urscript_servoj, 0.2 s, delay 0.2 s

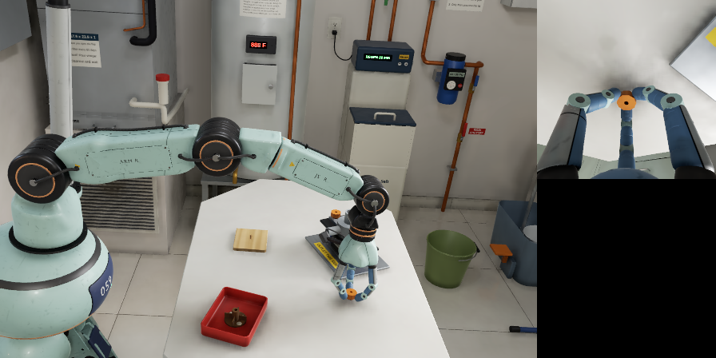R joints -2 67 39 -7 71 -24, 674 -4 22, -5 -12 -99, 87 48 -10, 21, tips 0 -18 146, 16 9 146, -17 10 146. Torso joints 302. Base. Camera 474 -980 807, -1 89 -45, 100 4 5
servoj([-0.0355, 1.1776, 0.6884, -0.1241, 1.2323, -0.4217])
rq_move(217)
set_thumb([0.000, -0.018, 0.146])
set_index([0.016, 0.009, 0.146])
set_middle([-0.017, 0.010, 0.146])
set_torso([0.302])
set_base([0.000, 0.000, 0.0000])

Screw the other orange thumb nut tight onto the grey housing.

servoj([-0.0535, 0.9240, 1.1040, -0.0963, 0.8385, -0.8253])
rq_move(244)
set_thumb([0.000, -0.008, 0.141])
set_index([0.002, 0.002, 0.139])
set_middle([-0.003, 0.002, 0.139])
